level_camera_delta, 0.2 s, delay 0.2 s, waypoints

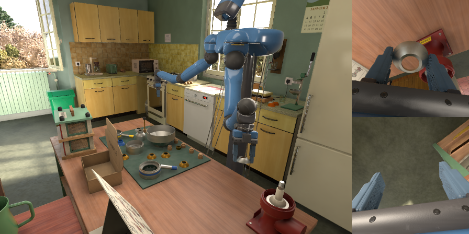R -176 494 2070, 0 100 0, 15 0 -99, 94. L 294 453 754, -3 96 -27, 99 0 -12, 58. Base. Camera 1453, 1 34 94, 100 -2 0

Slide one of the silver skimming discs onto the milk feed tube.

R500500500 L546469419505487500490 B500500500
